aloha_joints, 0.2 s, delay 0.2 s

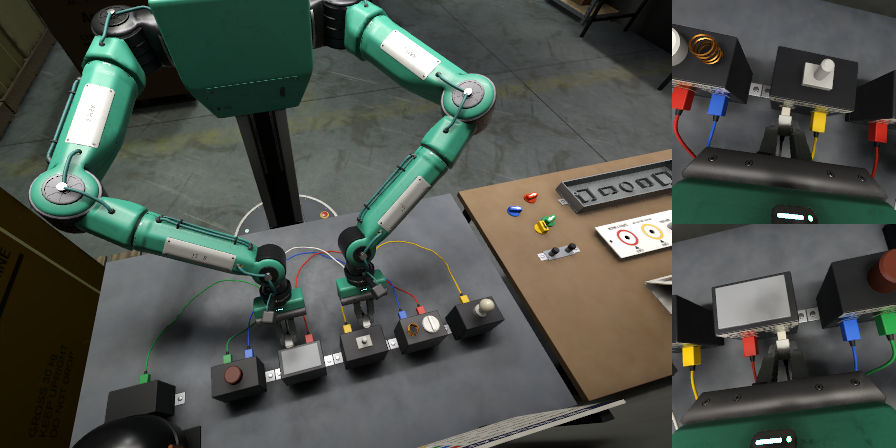R joints 77 17 -109 83 46 -60 -93, 686 -39 58, 50 0 -86, -1 -100 0, 17. L joints 85 28 -121 90 47 -50 -92, 686 155 56, 50 1 -86, 0 -100 -1, 17. Torso joints 728. Base. Camera 921 24 831, -56 14 -82, 25 97 -1
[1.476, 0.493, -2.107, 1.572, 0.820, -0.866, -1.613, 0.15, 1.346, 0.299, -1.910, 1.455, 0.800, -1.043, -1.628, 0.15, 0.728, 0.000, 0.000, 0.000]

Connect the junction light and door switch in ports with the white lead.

[1.469, 0.472, -2.101, 1.509, 0.840, -0.839, -1.647, 0.00, 1.341, 0.280, -1.905, 1.391, 0.804, -1.013, -1.661, 0.00, 0.728, 0.000, 0.000, 0.000]
